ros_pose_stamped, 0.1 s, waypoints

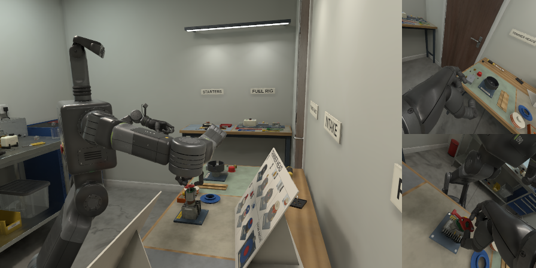R 314 -249 1004, 0 -7 -100, -77 64 -5, 16, tips 17 24 106, 17 66 108, 6 44 67, -10 42 60, -21 40 54. L 460 303 1102, 14 -81 -57, -99 -17 0, 28, tips 16 -17 107, 16 -76 107, 6 -44 74, -10 -40 66, -22 -39 60. Base. Camera -142 -1153 1420, 48 85 -20, 87 -50 -3
right_pose: {position: {x: 0.3135, y: -0.2492, z: 1.0041}, orientation: {x: 0.424, y: -0.905, z: 0.032, w: 0.015}}
right_gripper: {position: 0.0157}
right_thumb: {thumb_x: 0.0171, thumb_y: 0.0244, thumb_z: 0.1064}
right_index: {index_x: 0.0174, index_y: 0.0658, index_z: 0.1077}
right_middle: {middle_x: 0.0064, middle_y: 0.0443, middle_z: 0.0672}
right_ring: {ring_x: -0.0096, ring_y: 0.0416, ring_z: 0.0600}
right_little: {little_x: -0.0214, little_y: 0.0405, little_z: 0.0545}
left_pose: {position: {x: 0.4600, y: 0.3031, z: 1.1023}, orientation: {x: 0.679, y: -0.571, z: 0.354, w: 0.297}}
left_gripper: {position: 0.0277}
left_thumb: {thumb_x: 0.0161, thumb_y: -0.0173, thumb_z: 0.1066}
left_index: {index_x: 0.0162, index_y: -0.0764, index_z: 0.1074}
left_middle: {middle_x: 0.0059, middle_y: -0.0436, middle_z: 0.0738}
left_ring: {ring_x: -0.0101, ring_y: -0.0400, ring_z: 0.0658}
left_little: {little_x: -0.0217, little_y: -0.0387, little_z: 0.0597}
base: {forward: 0.0000, left: 0.0000, turn_left: 0.000}

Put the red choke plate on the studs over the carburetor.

right_pose: {position: {x: 0.3128, y: -0.2491, z: 0.9919}, orientation: {x: 0.428, y: -0.903, z: 0.031, w: 0.010}}
right_gripper: {position: 0.0146}
right_thumb: {thumb_x: 0.0171, thumb_y: 0.0243, thumb_z: 0.1062}
right_index: {index_x: 0.0174, index_y: 0.0657, index_z: 0.1074}
right_middle: {middle_x: 0.0064, middle_y: 0.0443, middle_z: 0.0673}
right_ring: {ring_x: -0.0098, ring_y: 0.0411, ring_z: 0.0593}
right_little: {little_x: -0.0211, little_y: 0.0405, little_z: 0.0546}
left_pose: {position: {x: 0.4604, y: 0.3029, z: 1.1022}, orientation: {x: 0.679, y: -0.571, z: 0.354, w: 0.298}}
left_gripper: {position: 0.0280}
left_thumb: {thumb_x: 0.0158, thumb_y: -0.0169, thumb_z: 0.1065}
left_middle: {middle_x: 0.0059, middle_y: -0.0436, middle_z: 0.0739}
left_ring: {ring_x: -0.0102, ring_y: -0.0399, ring_z: 0.0659}
left_little: {little_x: -0.0214, little_y: -0.0387, little_z: 0.0597}
base: {forward: 0.0001, left: -0.0001, turn_left: 0.001}
